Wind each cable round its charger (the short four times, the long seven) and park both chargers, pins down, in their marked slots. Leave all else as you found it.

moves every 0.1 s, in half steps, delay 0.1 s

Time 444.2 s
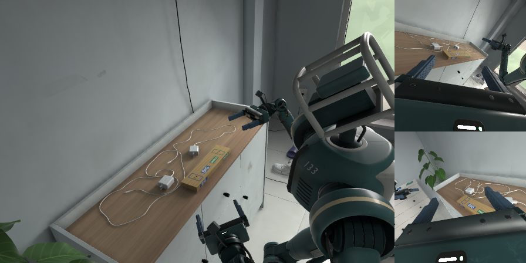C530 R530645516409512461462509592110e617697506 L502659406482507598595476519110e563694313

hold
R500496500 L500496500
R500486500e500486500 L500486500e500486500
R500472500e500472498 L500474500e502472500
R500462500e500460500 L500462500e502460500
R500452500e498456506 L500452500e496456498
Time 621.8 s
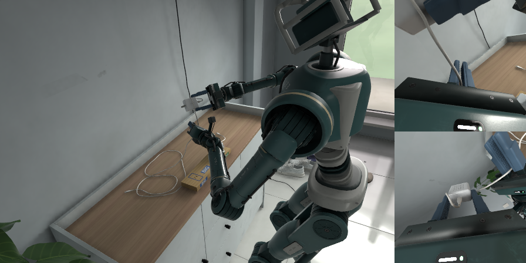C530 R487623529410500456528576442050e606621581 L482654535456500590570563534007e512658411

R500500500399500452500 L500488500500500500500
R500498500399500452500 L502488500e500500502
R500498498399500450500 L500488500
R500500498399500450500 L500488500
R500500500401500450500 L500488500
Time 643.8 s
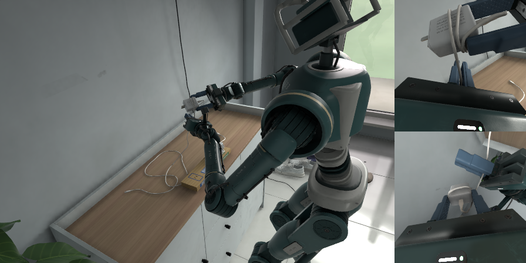C530 R487623529410500456538550422052e606621581 L479644534456500590580546539006e507654411

R500500500399500452500
R500500500401500452500 L500500500502500500500
R500500500401498450500
R502500500399498450500
R500498500397500450500
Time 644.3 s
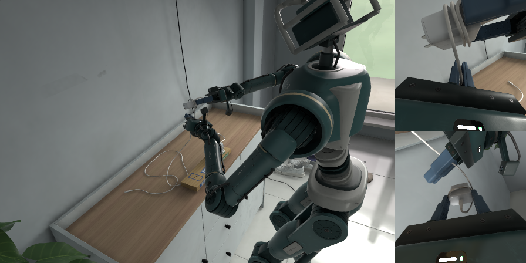C530 R487623529410500456538449423052e605620582 L479643534456500590580545539006e507655410

R500500498399500450500 L498500500
R500500498399500450500
R500498500399500450500 L496500498
R502498500399500450500e494472506 L496500498
R500498500399502450500 L494500496
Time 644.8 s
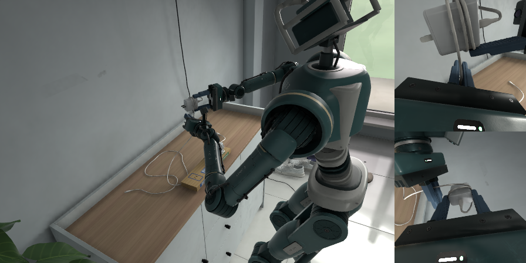C530 R487623529410500456498400504052e605617583 L478643534456500590580545539006e507654410

R500500500399506450500
R500500500399506450500 L496500498
R500498502403506453500 L496500498
R500500500422500464500
R500498500445496477500 L500500500500500500524
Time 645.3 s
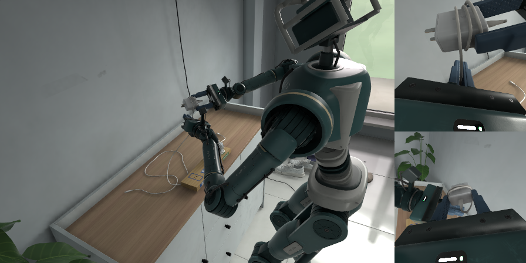C530 R487623529409501458462458582052e605617583 L477643534456500590580545539006e507654410

R500500500471496490500
hold
R500500500500500500500
R500498500
hold
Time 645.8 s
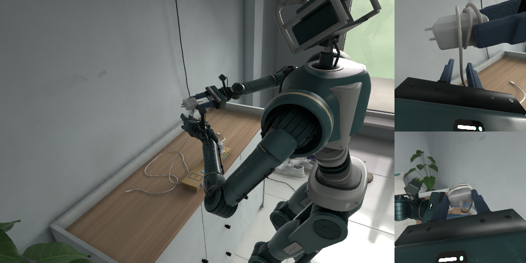C530 R487623529410500457459471586052e606622581 L477644534456500590580545539030e507654410

L502500496500500498514
L511498475505500488500
L523498451513502475500
L536496422518502463500
L543492407523502453500
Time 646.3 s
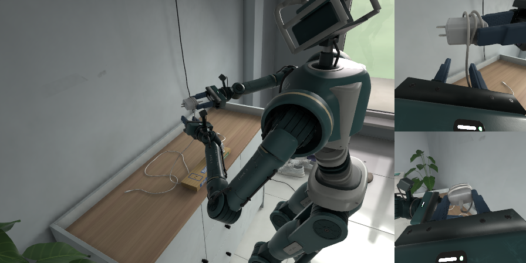C530 R487623529410500457459470586052e606622581 L481643526457500590585532541044e509655404

L537488414535504438500
L526484434546508425500e575526444
L508478465551512419500e565528478
L493474490555516419500
L488474501559516416500
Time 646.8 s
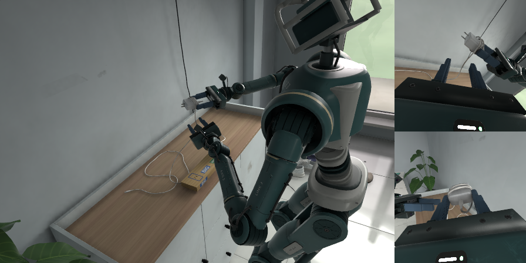C530 R487623529410500457459470586052e606622581 L487638510462491592582450529044e526662388

L486474501557516419500
L486474499557516419500
L484476501556514421500
L481474513546512433500
L476476527533510450500
